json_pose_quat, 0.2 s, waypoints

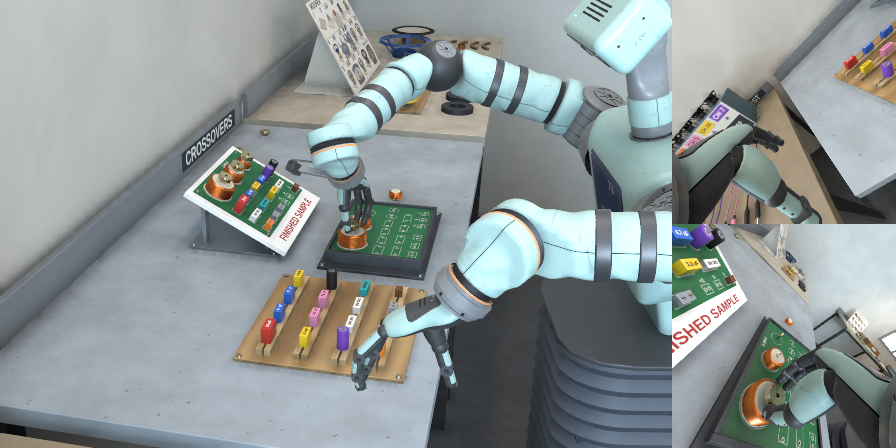R 542 -126 915, -1 -1 -100, -47 -88 1, 29, tips 13 18 105, 17 60 105, 4 60 105. L 475 471 994, 0 0 -100, -100 1 0, 81, tips 13 10 103, 18 -89 104, 3 -90 105. Base. Camera 530 1262 1538, 3 -91 -41, -100 -4 1
{"right": {"position": [0.542, -0.126, 0.915], "rotation": [0.004, 0.970, -0.242, -0.002], "gripper": 0.029, "thumb": [0.013, 0.018, 0.105], "index": [0.017, 0.060, 0.105], "middle": [0.004, 0.060, 0.105]}, "left": {"position": [0.475, 0.471, 0.994], "rotation": [0.001, -0.703, 0.711, 0.000], "gripper": 0.081, "thumb": [0.013, 0.010, 0.103], "index": [0.018, -0.089, 0.104], "middle": [0.003, -0.090, 0.105]}, "base": [0.000, 0.000, 0.000]}

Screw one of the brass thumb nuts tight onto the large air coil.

{"right": {"position": [0.543, -0.127, 0.914], "rotation": [0.003, 1.000, -0.008, -0.001]}, "left": {"rotation": [0.002, -0.703, 0.711, 0.001]}}
